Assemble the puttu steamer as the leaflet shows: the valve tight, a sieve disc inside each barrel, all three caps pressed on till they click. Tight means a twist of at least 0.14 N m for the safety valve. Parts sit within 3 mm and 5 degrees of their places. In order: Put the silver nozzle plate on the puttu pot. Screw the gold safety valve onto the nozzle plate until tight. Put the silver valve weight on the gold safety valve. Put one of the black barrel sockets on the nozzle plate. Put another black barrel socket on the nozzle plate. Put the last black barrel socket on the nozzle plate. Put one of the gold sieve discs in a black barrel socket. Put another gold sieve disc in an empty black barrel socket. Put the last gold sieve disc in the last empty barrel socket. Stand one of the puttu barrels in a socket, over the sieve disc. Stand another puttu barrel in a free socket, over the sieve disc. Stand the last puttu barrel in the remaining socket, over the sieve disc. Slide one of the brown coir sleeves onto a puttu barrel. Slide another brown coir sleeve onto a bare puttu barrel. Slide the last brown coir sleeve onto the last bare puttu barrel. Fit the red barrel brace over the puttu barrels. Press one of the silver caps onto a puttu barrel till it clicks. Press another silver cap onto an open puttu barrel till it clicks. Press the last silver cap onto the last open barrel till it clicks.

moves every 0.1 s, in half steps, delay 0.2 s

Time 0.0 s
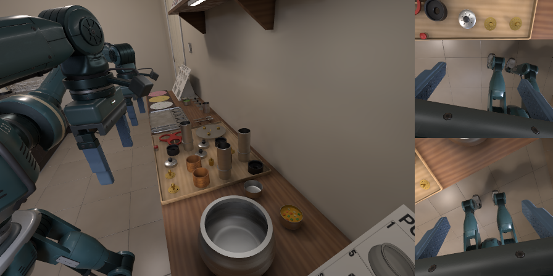C528 R453553327500600500508500400110e428512258 L432567417501600500507500400110e367512457

hold
R497500488
R492500469
R485502441
R477502415
R474502396e459518409
R473502394e451520410
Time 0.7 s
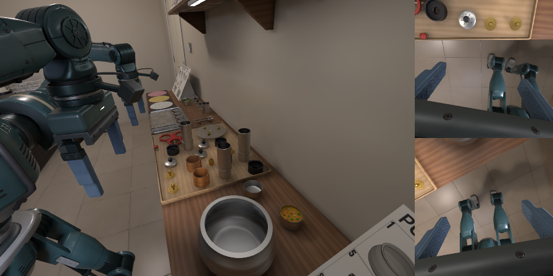C528 R451554318500600500508500400110e426513252 L432567417501600500507500400110e367512457

R475504409
R482502434
R490500463
R497500486
R499500498498500501500
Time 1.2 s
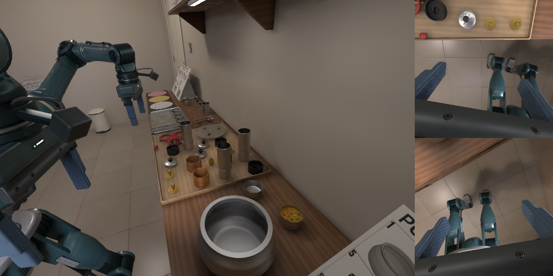C528 R445555296500600501508501400110e415519230 L431567417501600500507500400110e367512457

hold
hold
R500496500 L500494500
R500482500e498480501 L500482500e500482500
R500466500e498462501 L500466500e500466500
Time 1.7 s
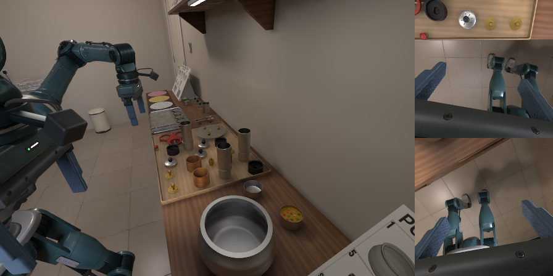C528 R445554295500600500508500400110e414520229 L432567417501600500507500400110e367512457

R500452500e501454502 L500454500e500456500
R500450500e501454502 L500450500e499454498
R500452500e501454502 L500452500e499454498
R500456500e500456500 L500456500e500456500
R500458500e500458500 L500458500e500458500
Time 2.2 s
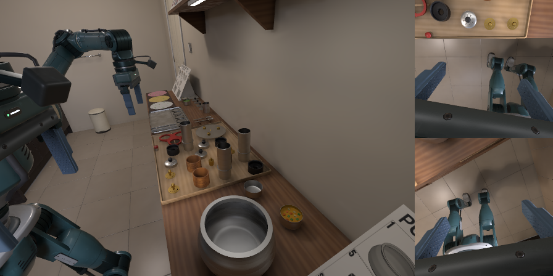C528 R445544295500600500508500400110e414511230 L432556417501600500507500400110e367503457

R500462500e500460500 L500462500e501460502
R500474500e501466497 L500474500e501466504
hold
L500500500
hold
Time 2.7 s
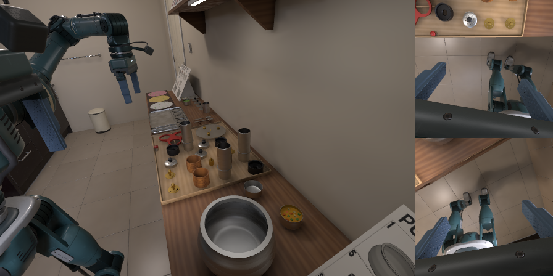C528 R445534295500600500508500400110e414500230 L432547417501600500507500400110e367492457

hold
hold
L501498502
L506496515499498498500
L517492543499492492500
L529490579499484486500
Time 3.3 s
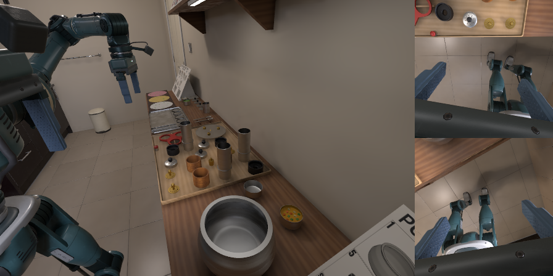C528 R445535295500600500508500400110e414499229 L432547417501600500507500400110e367492457

L534492618498476484500e464542527
L531500653500470483500e459556531
L519516678500468485500e460574535
L503544691500466489500e465590536
L487574684499466496500e475596529
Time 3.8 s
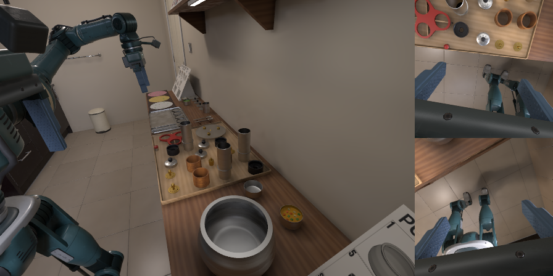C528 R445535295500600500508500400110e414499229 L438545442513599500524497403110e360501463

L473600666498470505500e487602522
L466618636498476512500e500598515
L466624604500482517500e512592508
L470616572499488520500e521580505
L475600546498492518500e521566498
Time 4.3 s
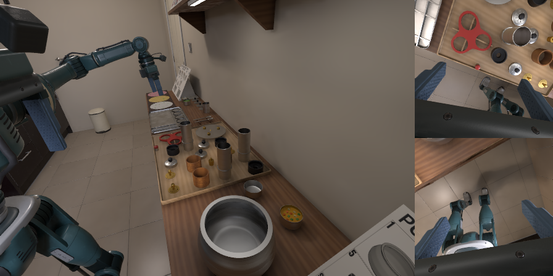C528 R445535295500600500508500400110e414499229 L433565488514599501550494414110e354527470

L485570527501496513500e521544498
L491542514501498508500
L498516505
L500504500501500502500
hold
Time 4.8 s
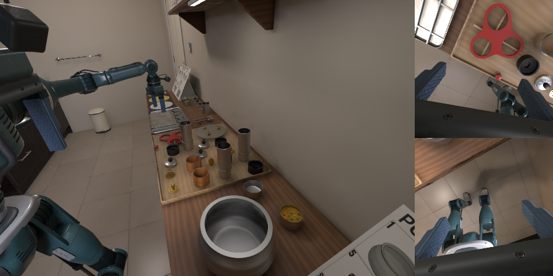C528 R445534295500600500508500400110e414499229 L428588500501600500556499417110e359542470

hold
B500500499
B503503491
B509508477
B515513460
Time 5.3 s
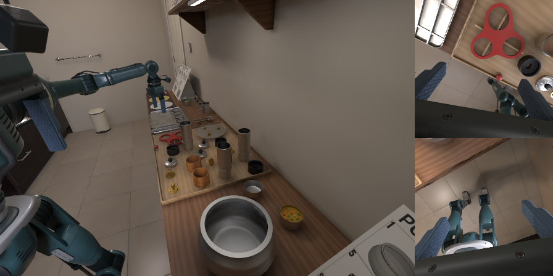C528 R445535295500600500508500400110e414499229 L428589500500600500556500417110e360543470

B520517446
B524520436
B526522432
L500500500 B526522432
B524520438
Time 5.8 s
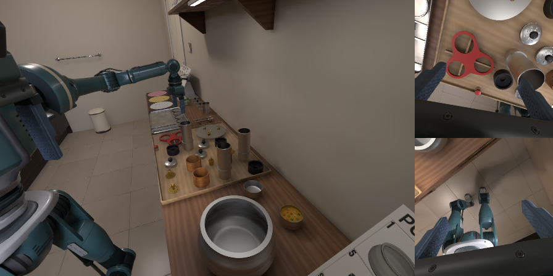C528 R445535288500600500492500400110e405499228 L460588493500600500543500410110e389543474

B520517446
B515513458
B509508475
hold
hold
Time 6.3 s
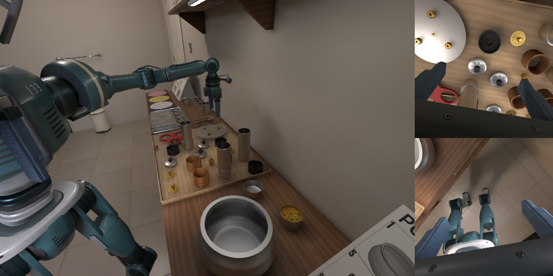C528 R445535278500600500471500404110e392499229 L504589475499600500522500403110e429543473

hold
hold
hold
hold
hold
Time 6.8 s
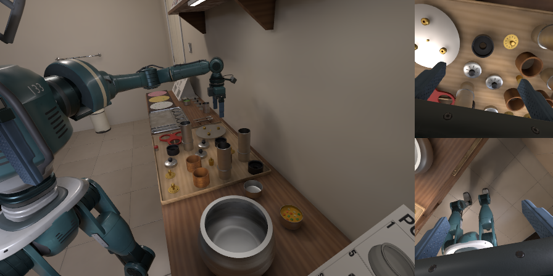C528 R444535278500600500469500405110e391499229 L506588474500600500521500402110e432543472

L494510513500504500470
L486522529500510500500
L475540551498518501500
L470550566498524501500e483420507
L468556575500528500500e492442501
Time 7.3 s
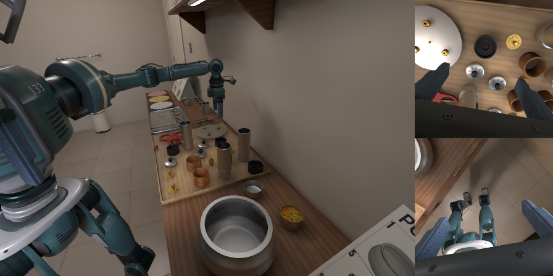C528 R444535278500600500469500405110e391499229 L505591477500600500517500402096e430540473

L468556575499528498500e494476500
L467558573499528498500
L470562570500528500500
L475574557500522500500
L481582544500516500500
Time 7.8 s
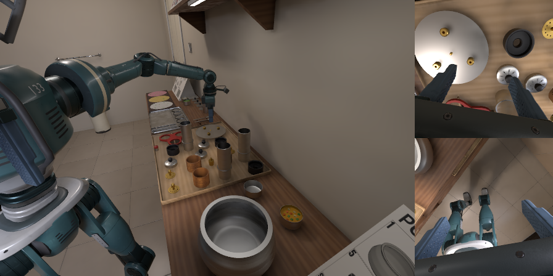C528 R444535278500600500469500405110e391499229 L497605496500600500493500400080e428529474

L488568524502510499500
L497546508
L501522502
L502508499500500500500
hold
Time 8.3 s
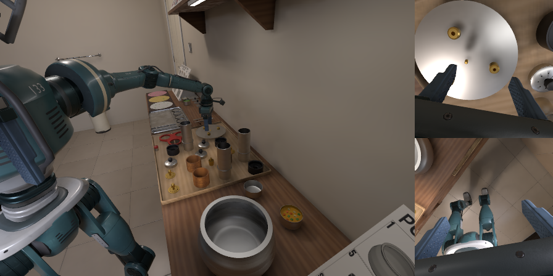C528 R444534278500600500469500405110e391499229 L492623506500600500479500402080e429543474

hold
L503514503
L505528507
L505536502
L503532501
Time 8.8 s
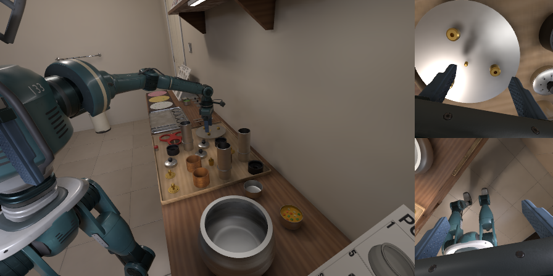C528 R444535278500600500469500405110e391499229 L492625506500600500479500402080e429546473

L500520500
L500506500
hold
hold
L500500500500500500460
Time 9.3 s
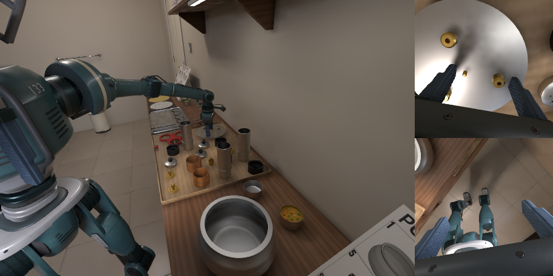C528 R444535278500600500469500405110e391499229 L493631506500600500480500402080e431552471

L500500500500500500460
L500500500500500500460
L500500500500500500460
L500500500500500500460
L500500500500500500490
L500496500500500500490
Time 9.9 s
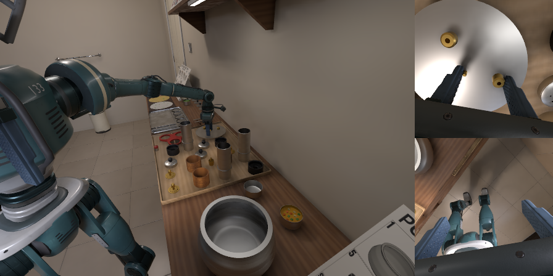C528 R444535278500600500469500405110e391499229 L493631506500600500480500402062e431552471

L500480500500500500490
L502456499
L506424493
L512404482
L528404463
L540420443
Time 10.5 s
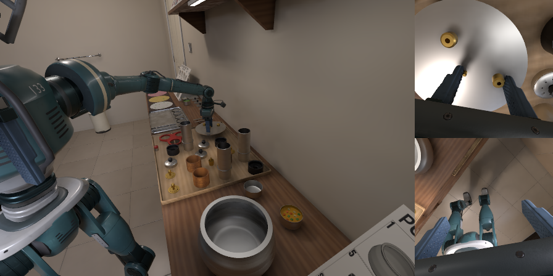C528 R444535278500600500469500405110e391499229 L493623506500600500479500402061e430545473

L547432428
L544436422
L541442415
L539448409
L533454405
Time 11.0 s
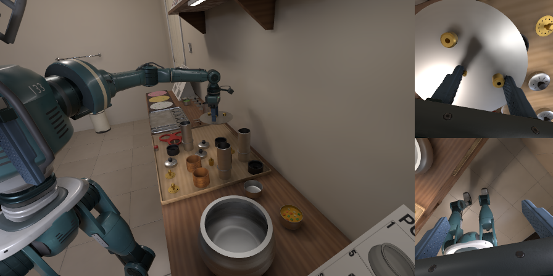C528 R444535278500600500469500405110e391499229 L503602490500600500480500402061e431540473

L530458402502500499500
L524464398
L521470395
L518474394
L515476393499502498500
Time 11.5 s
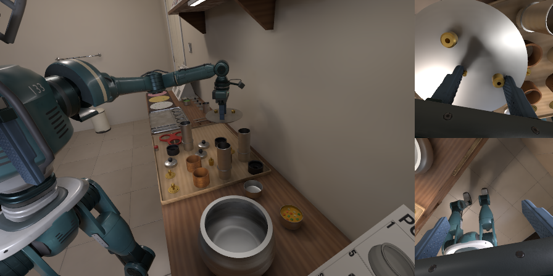C528 R444535278500600500469500405110e391499229 L512590465500600501480501402061e438549468

L511480392e536508471
L508484391e536494473
L507488392e536488473
L504492391e539492467
L500496390e539496463
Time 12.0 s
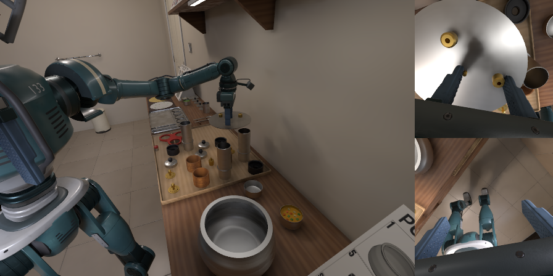C528 R444534278500600500469500405110e391499229 L516585436500600500480500402061e449553460

L498498391e539496458
L496498392e541490456
L496500392e539492452
L493504391e541494445
L493506391e539494441
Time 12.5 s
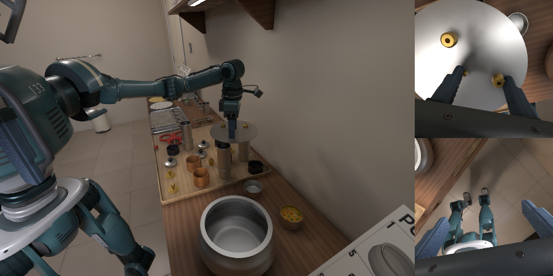C528 R444534278500600500469500405110e391499229 L516585407500600500480500402061e459551450

L492508393e536498438
L490510394
L488512393
L488512393
L487512391
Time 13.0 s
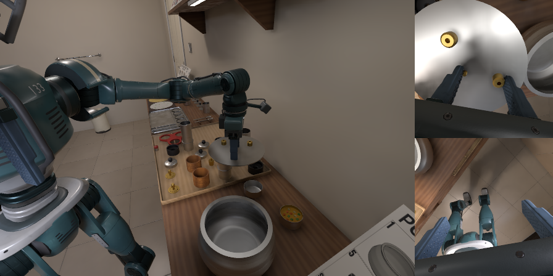C528 R444535278500600500469500405110e391499229 L515587378500600500480500402061e469551433

L486514394
L485516396
L484518394
L484520394
L483524403
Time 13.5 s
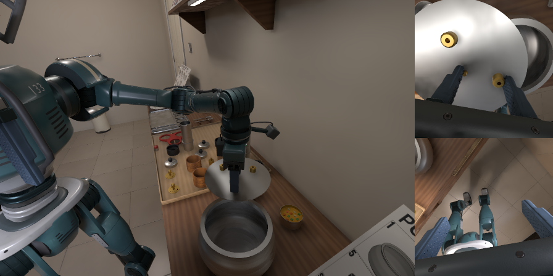C528 R444535278500600500469500405110e391499229 L512592349499600500480500402061e475554411

L487532434
L494534470e495508476
L500524494e499504496
hold
hold
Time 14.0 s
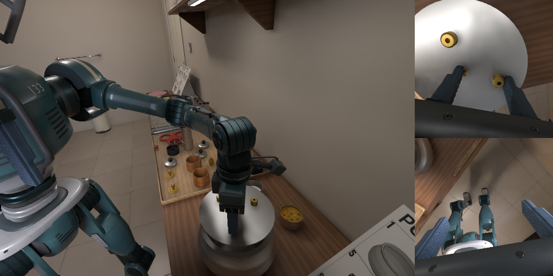C528 R444535278500600500469500405110e391499229 L509599329500600500480500402061e474556393

hold
hold
hold
L497508499
L497520497
L497524497501498502500
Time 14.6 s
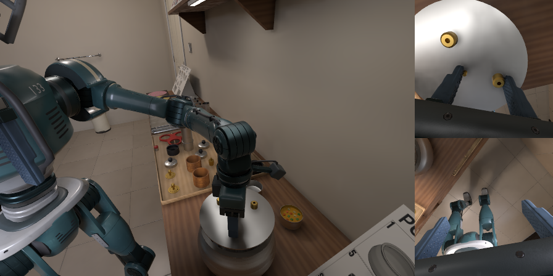C528 R444535278500600500469500405110e391499229 L509601328500600500480500402061e474556394

L500522500
L500520500500500500500
L498516501
L500508500
hold
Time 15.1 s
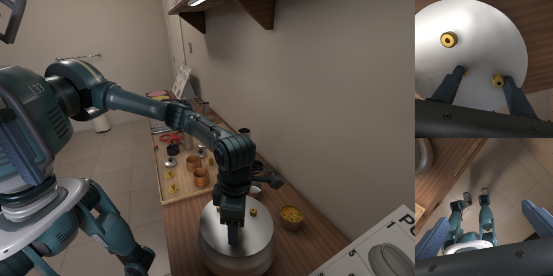C528 R444535278500600500469500405110e391499229 L509607328499600499480499402061e474559393

hold
hold
L501502502500500500513
hold
hold
hold
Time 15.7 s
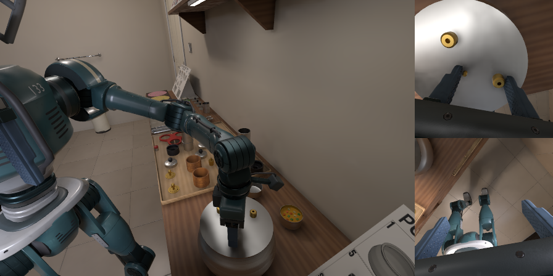C528 R444535278500600500469500405110e391499229 L509608328499600499480499402069e473559393

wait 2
L498482501
L498462505500500500467
L488454530
L475460562
L468472588500502500500
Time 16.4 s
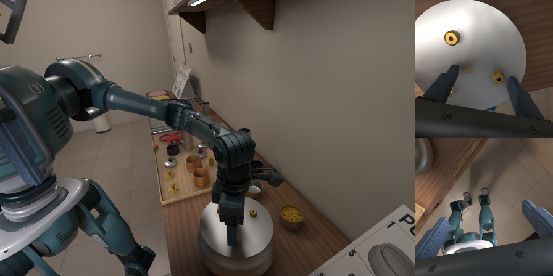C528 R444535278500600500469500405110e391499229 L509604328499600499480499402074e474558394

L468482599e493502602
L470488602e486498605
L470494602501502502500
L473498605
L476502607501502502500
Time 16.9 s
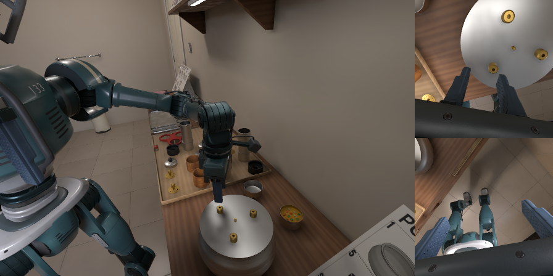C528 R444534278500600500469500405110e391499229 L501597350500600499479499402041e473558417

L481506604
L483510604503502501500
L488514604
L490520605501502502500
L492524604
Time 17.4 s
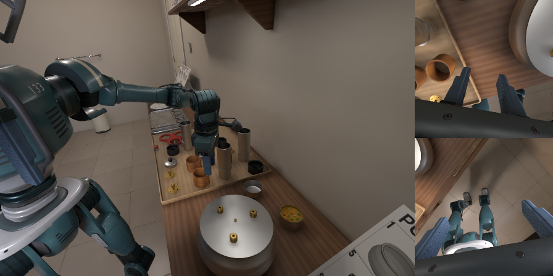C528 R444535278500600500469500405110e391499229 L494597378500600499477499403041e462557443

L495526601500502500500
L499528600
L503532600500502500500
L507536598
L506540597500502500500
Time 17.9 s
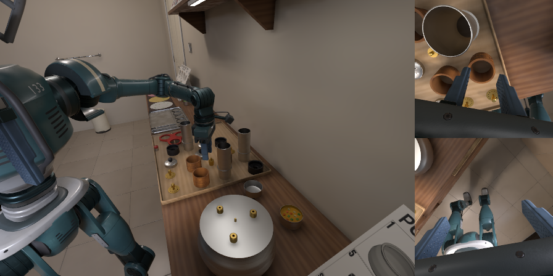C528 R444535278500600500469500405110e391499229 L492604405500600500476500403041e445550463

L510544595
L511546586502502499500
L506546553
L503542523
L501526504
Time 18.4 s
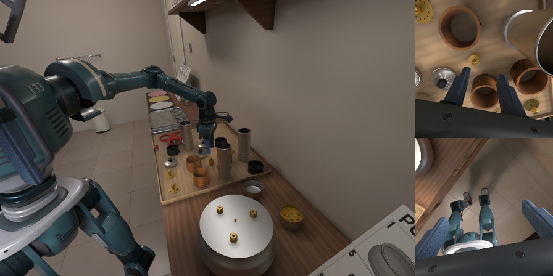C528 R444535278500600500469500405110e391499229 L494614431500600500474500403041e434542471

hold
hold
hold
L500514500
L500532500
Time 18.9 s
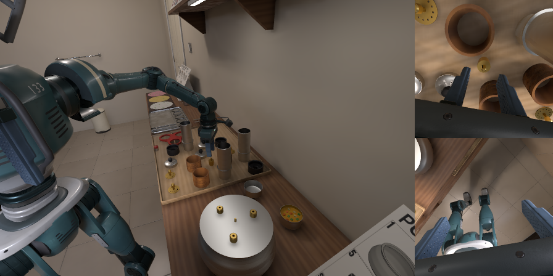C528 R444535278500600500469500405110e391499229 L494620434500600500474500404041e434543471

L498548501
L500554500
L500548500
L500534500
L497516499
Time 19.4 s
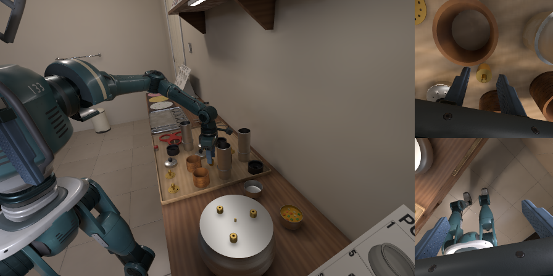C528 R444535278500600500469500405110e391499229 L494631434500600500474500404041e436547470

hold
L500500500
hold
L502500499498500501460
hold
L500500500500500500500
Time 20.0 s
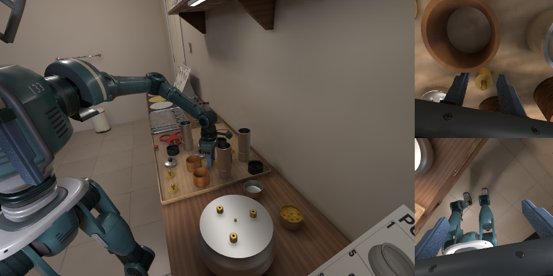C528 R444535278500600500469500405110e391499229 L494634434500600501474501404041e436549469

hold
hold
hold
L500496500
L500478500
L502454499500498500500
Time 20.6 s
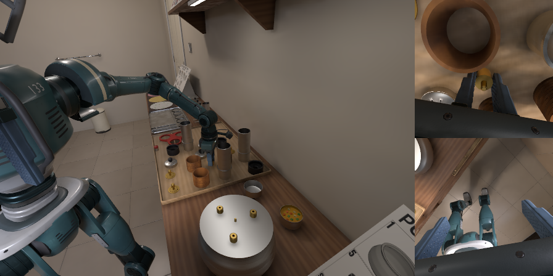C528 R444535278500600500469500405110e391499229 L494634434500600500474500404024e436549469

L499426487500494500500
L497408471500488500500
L493412445500476500500
L491432418500464500500e525506486
L491446402500456500500e541522473
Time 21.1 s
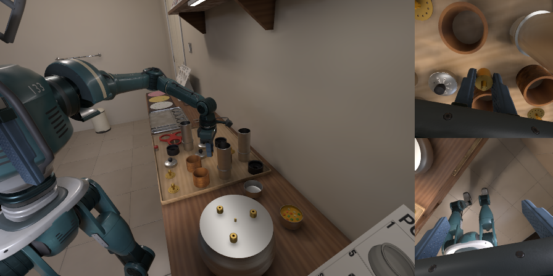C528 R444535278500600500469500405110e391499229 L494617429500600500480500402024e435544471

L495452396500454500500e552530462
L497456396500454500500
L501460394500452500500
L505466395500452500500
L510468390500450500500
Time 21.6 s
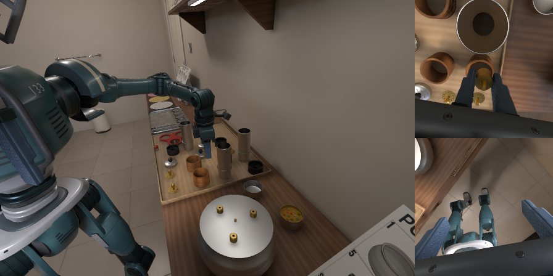C528 R444534278500600500469500405110e391499229 L493603403500600500521500402024e446549463

L515474391500450500500
L518480389500450500500
L521486390500450500500e556504402
L526490391499448498500e550490405
L530494391499448498500e542492399
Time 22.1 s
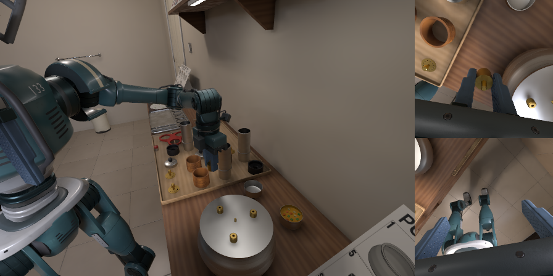C528 R444535278500600500469500405110e391499229 L496597373499600501562501421024e463558441

L533500392499450498500e531500395
L537506393499450498500
L537510399497452499500
L531512421497462499500
L525510445499474498500
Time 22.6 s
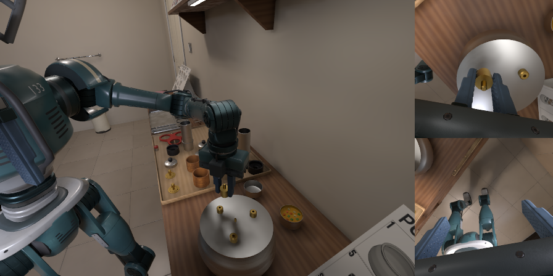C528 R444535278500600500469500405110e391499229 L506597345499600501591501458024e474557413

L515506473499486498500
hold
hold
hold
L499512498
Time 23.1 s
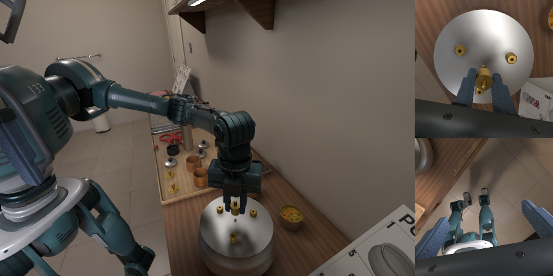C528 R444535278500600500469500405110e391499229 L510598335500600500597500474024e475556399

L499524498
L500530500
L500528500
L500524500
L500520500
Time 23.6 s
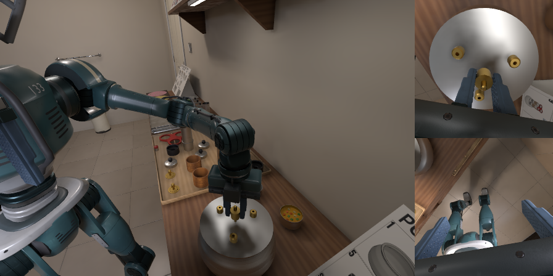C528 R444535278500600500469500405110e391499229 L510603335500600500597500474024e474558399

L500512500
hold
hold
L500506500500546500500
L500508500500592500500e505488507
L500508500500610500500e507484506
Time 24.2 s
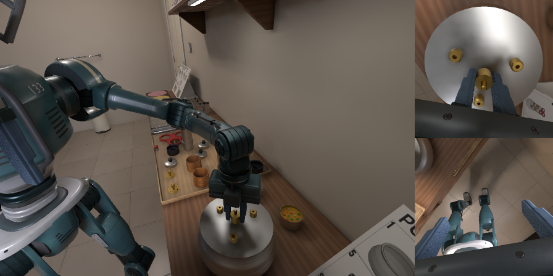C528 R444535278500600500469500405110e391499229 L510606335500600500597500474024e473560399

L500508500500610500500e504488505
L500508500501612502500e503490501
L500508500501612502500e503490501
L500508500500612500500e503490503
L500508500501612502500
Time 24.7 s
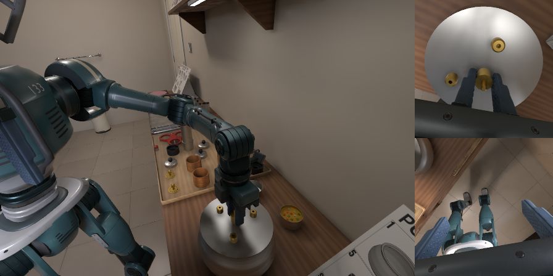C528 R444534278500600500469500405110e391499229 L510606335500600500537500407024e475556400

L500508500501612502500
L500508500500612500500
L500508500500612500500
L500508500500612500500
L500508500500612500500e503486503
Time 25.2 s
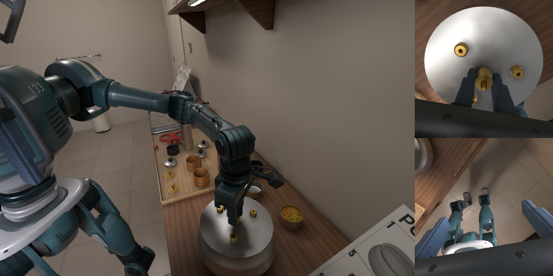C528 R444534278500600500469500405110e391499229 L510606334500600500440500420024e475554400

L500508500500614500500
L500508500500612500500
L500508500502612499500
L500508500500614500500
L500508500500614500500
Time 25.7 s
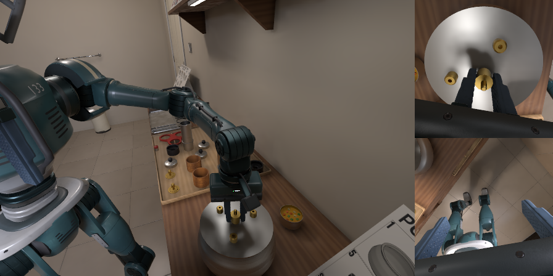C528 R444534278500600500469500405110e391499229 L510606334500600500400500510024e476551401

L500510500500612500500
L500510500501612502500e502490499
L500510500500612500500
L500510500500612500500
L500510500500612500500
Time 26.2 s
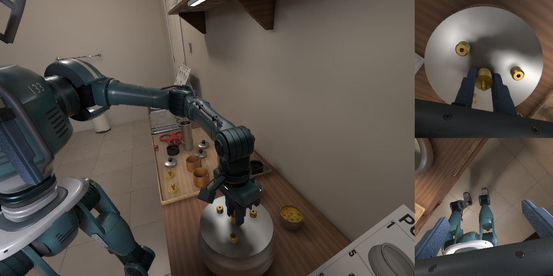C528 R444534278500600500469500405110e391499229 L510606334500600500457500590024e477549401

L500510500500610500500
L500510500502612499500
L500510500501604502510e501494497
L500510500501566502500e500496500
Le499500503
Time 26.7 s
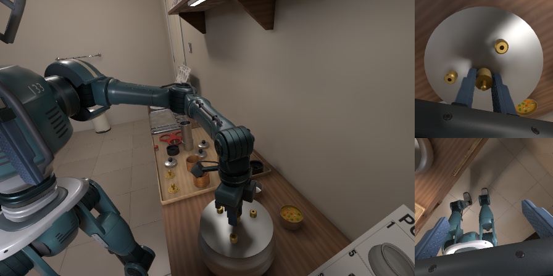C528 R444534278500600500469500405110e391499229 L510606335501600500555500584024e477548401

L498500501499504498500
L499498503499494498500
L501494502500454500500
L502490499500412500500
L502492499500392500500e501498497
